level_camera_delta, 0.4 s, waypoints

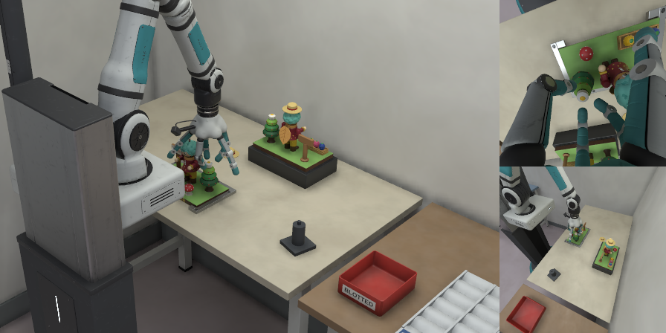R -101 1060 1810, 0 100 0, 41 0 91, 41, tips 0 -29 146, 104 -34 136, 16 23 146, -17 23 146, -101 -33 138. Base. Camera 1176, 1 51 86, 100 -2 0

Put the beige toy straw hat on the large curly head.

R510442541501501500516t500492501i508498494m505506501r496506501l488496491 B500500500
